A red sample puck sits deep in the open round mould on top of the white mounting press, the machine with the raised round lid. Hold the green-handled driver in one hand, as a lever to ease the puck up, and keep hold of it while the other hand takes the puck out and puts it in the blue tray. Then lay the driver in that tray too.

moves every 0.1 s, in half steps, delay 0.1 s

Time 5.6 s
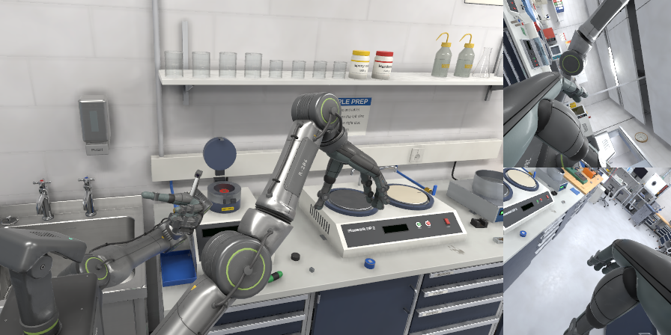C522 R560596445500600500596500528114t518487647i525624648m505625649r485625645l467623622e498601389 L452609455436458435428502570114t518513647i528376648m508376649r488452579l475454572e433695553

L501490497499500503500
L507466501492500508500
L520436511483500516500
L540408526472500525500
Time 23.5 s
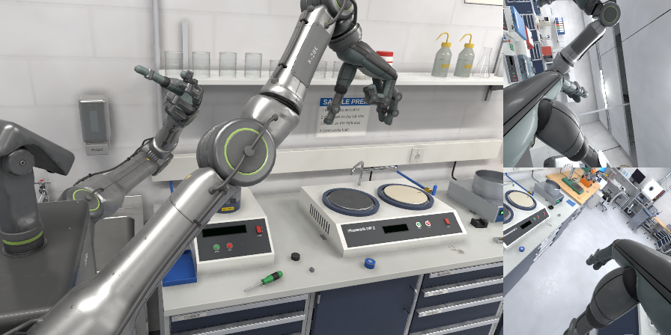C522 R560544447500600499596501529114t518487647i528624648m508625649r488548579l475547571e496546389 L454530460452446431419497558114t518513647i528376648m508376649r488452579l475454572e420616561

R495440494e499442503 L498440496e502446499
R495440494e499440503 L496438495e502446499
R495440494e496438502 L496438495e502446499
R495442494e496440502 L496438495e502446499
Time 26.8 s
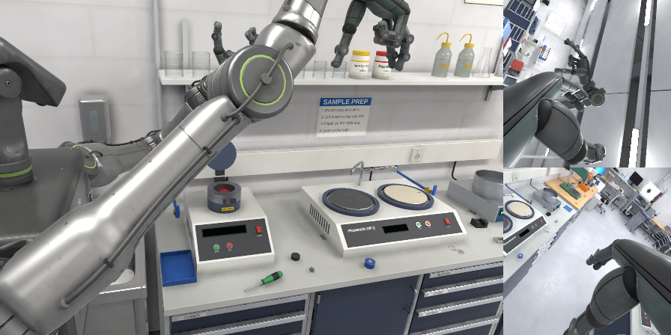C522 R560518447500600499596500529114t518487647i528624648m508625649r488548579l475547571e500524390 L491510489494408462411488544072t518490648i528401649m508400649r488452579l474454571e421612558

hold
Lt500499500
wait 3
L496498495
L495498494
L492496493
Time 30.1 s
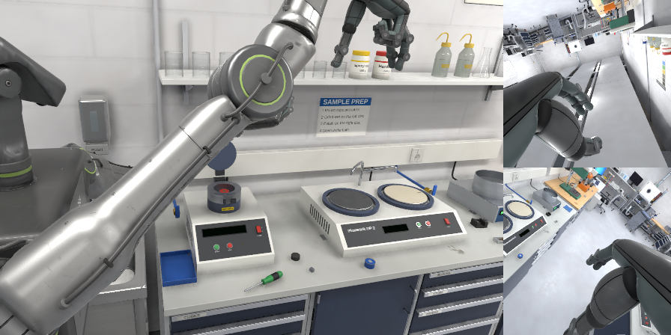C522 R560518447500600499596500529114t518487647i528624648m508625649r488548579l475547571e500524390 L523554545538414534408463510049t518478648i528411649m508410649r488452579l475454571e417639549

hold
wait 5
L498522490489500505500t500497500i500503500m500503500
L498552486476500511500t500495500i500502500m500502500r500500499
L497592479461498520500t501486497i500506499m500506498r500500497l500499498
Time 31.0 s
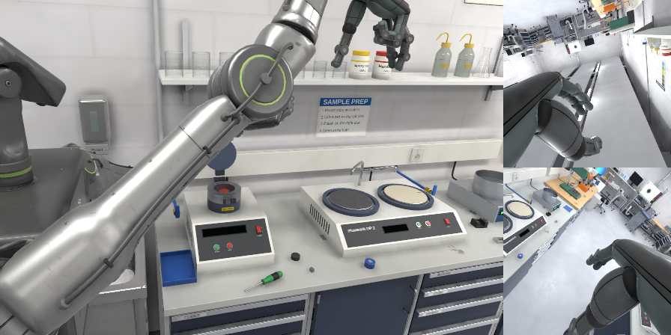C522 R560518447500600499596500529114t518487647i528624648m508625649r488548579l475547571e500524390 L523555545539415536408462511047t518476648i528412649m508412649r488452579l475454571e417641548

L498620477448498526500t500499500i500502500m500502500r500500499l500500501
L498638472441496530500r500500501l500500501
L500648471436496532500
L499652470434496533500
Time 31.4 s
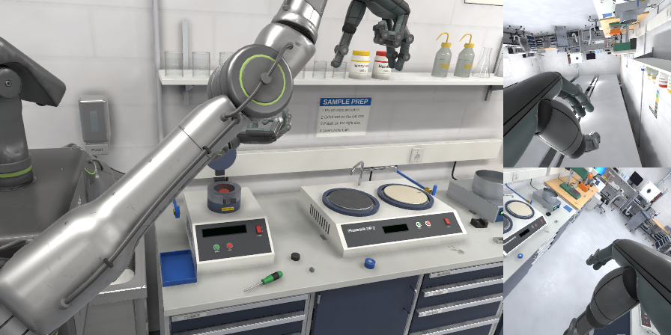C522 R560518447500600499596500529114t518487647i528624648m508625649r488548579l475547571e500524390 L524574543549433556413455521041t518473648i528415649m508414649r488452578l475453571e420651540

L500654471432496534500
L501654473432496534500
L499654474432496534500
L500654476431496537500
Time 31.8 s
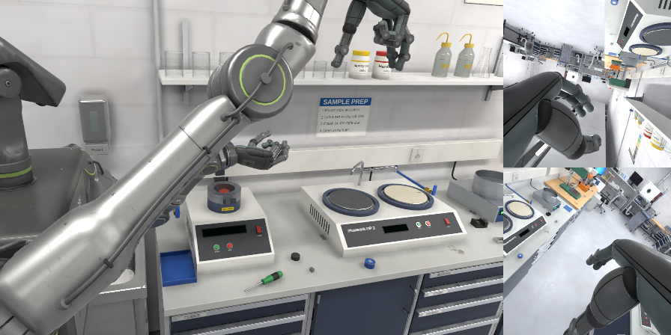C522 R560518447500600499596500529114t518487647i528624648m508625649r488548579l475547571e500524390 L525599540556465575421450536042t518474648i528415649m508414649r488452579l475453571e423661532

L501654478431496537500
L503652479431496537500
L503652479432496534500
L504652480432496534500
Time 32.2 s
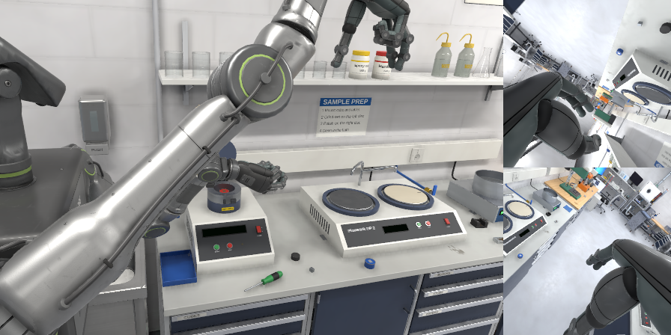C522 R560518447500600499596500529114t518487647i528624648m508625649r488548579l475547571e500524390 L525625538557504582429452552042t518474648i528415649m508414649r488452579l475453571e424665527

L505654482432496534500
L504654485430496535500
L504654485430496535500
L505654487430496535500
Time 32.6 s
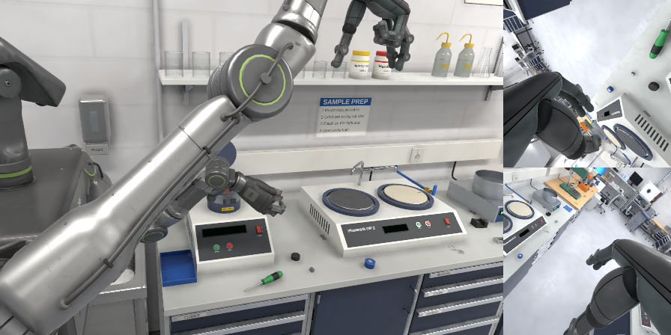C522 R560518447500600499596500529114t518487647i528624648m508625649r488548579l475547571e500524390 L526650535551542575436461566042t518474648i528415649m508414649r488452579l475453571e422667526

L505654487432496534500
L506656489432496534500
L506656489432498534500
L507650490433498531500
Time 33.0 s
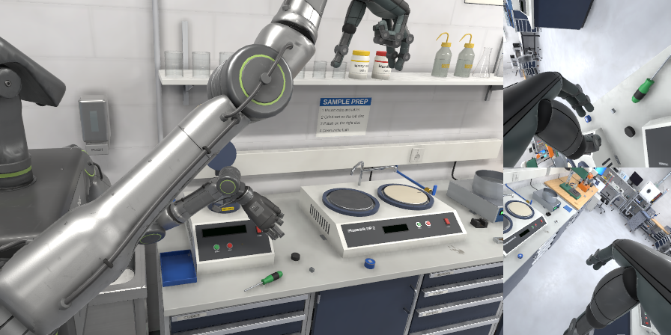C522 R560518447500600499596500529114t518487647i528624648m508625649r488548579l475547571e500524390 L527676533539574555440475576042t518474648i528415649m508414649r488452579l475453571e421668525

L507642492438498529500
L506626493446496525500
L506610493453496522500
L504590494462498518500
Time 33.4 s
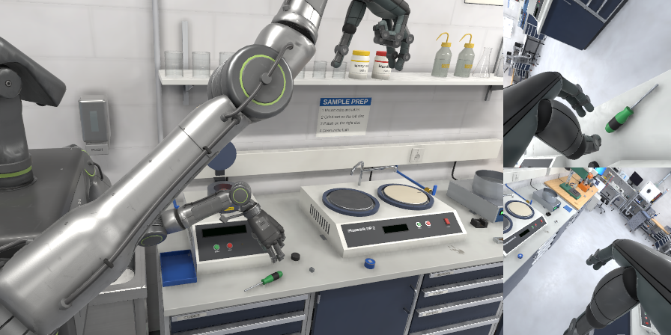C522 R560518447500600499596500529114t518487647i528624648m508625649r488548579l475547571e500524390 L527699531525593529441491580042t518474648i528415649m508414649r488452579l475453571e424669523

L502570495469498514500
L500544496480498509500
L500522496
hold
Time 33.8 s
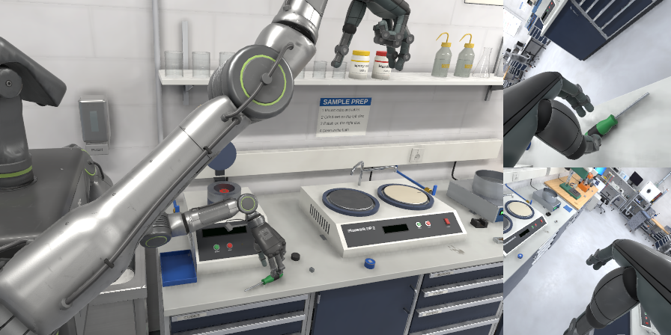C522 R560518447500600499596500529114t518487647i528624648m508625649r488548579l475547571e500524390 L527710530517598513441499580042t518474648i528415649m508414649r488452579l475453571e427668522

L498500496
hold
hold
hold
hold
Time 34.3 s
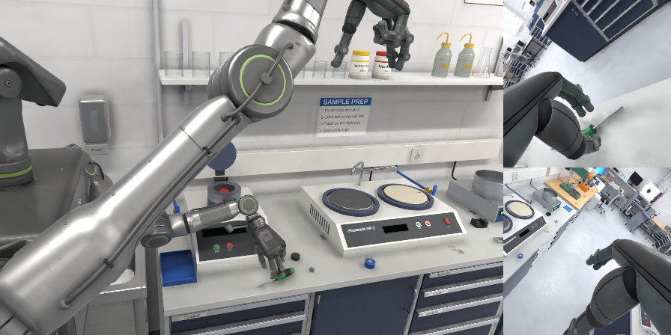C522 R560518447500600499596500529114t518487647i528624648m508625649r488548579l475547571e500524390 L528711529517598513440500580042t518474648i528415649m508414649r488452579l475453571e427668522

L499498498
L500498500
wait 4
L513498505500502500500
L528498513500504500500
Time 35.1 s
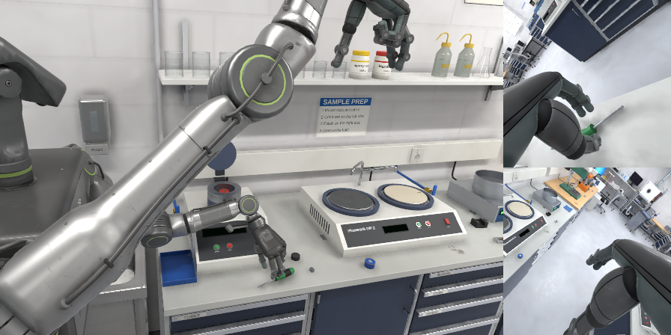C522 R560518447500600499596500529114t518487647i528624648m508625649r488548579l475547571e500524390 L528711530517598513440500580042t518474648i528415649m508414649r488452579l475453571e428668522

L542496520
L548496522500506500500
L545496521
L538496515500506500500
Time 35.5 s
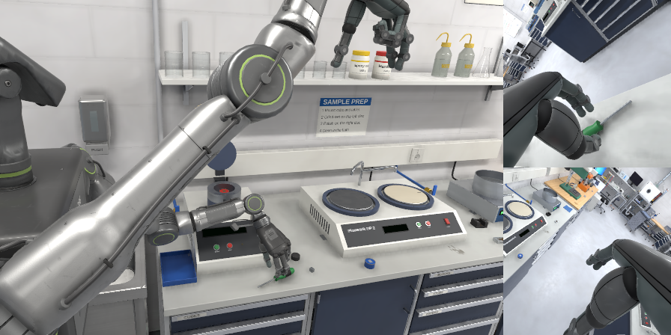C522 R560518447500600499596500529114t518487647i528624648m508625649r488548579l475547571e500524390 L534711533517598512442500582042t518474648i528415649m508414649r488452579l475453571e436664522

L525496510
L512494503502502499500
hold
L499496498
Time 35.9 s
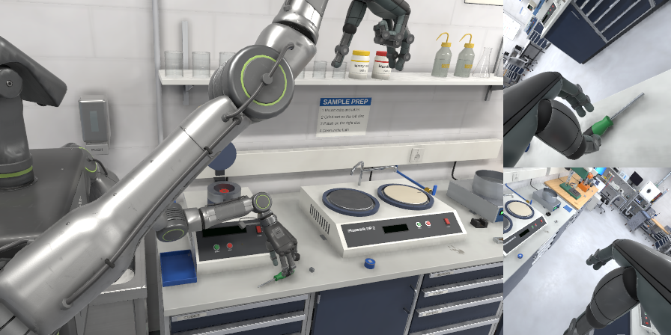C522 R560518447500600499596500529114t518487647i528624648m508625649r488548579l475547571e500524390 L538711535517598511444500583042t518474648i528415649m508414649r488452579l475453571e440661522

hold
hold
L499510498500498500500
L499522498
